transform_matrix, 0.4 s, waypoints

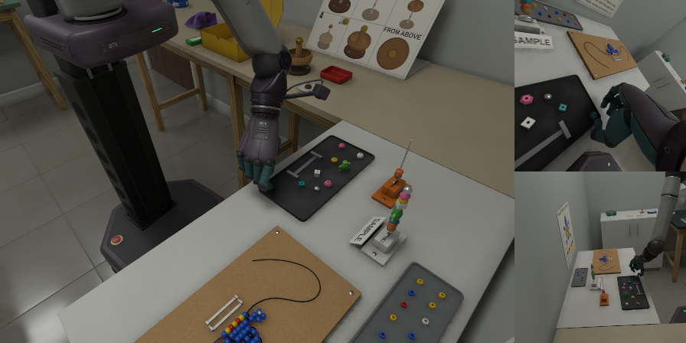R 561 1 28, 0 0 -100, 42 -91 0, 13, tips 17 28 107, 17 67 107, 6 44 74, -10 40 66, -22 39 59. Camera 842 -355 477, -48 55 -68, 78 63 -4
matrix: 0.909 0.418 0.000 0.561 0.418 -0.909 -0.003 0.001 -0.002 0.003 -1.000 0.028; gripper: 0.013; thumb: 0.017 0.028 0.107; index: 0.017 0.067 0.107; middle: 0.006 0.044 0.074; ring: -0.010 0.040 0.066; little: -0.022 0.039 0.059

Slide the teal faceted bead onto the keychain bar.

matrix: 0.909 0.418 -0.001 0.562 0.418 -0.909 -0.005 0.001 -0.003 0.004 -1.000 0.004; middle: 0.006 0.044 0.073; ring: -0.010 0.041 0.066; little: -0.021 0.039 0.060
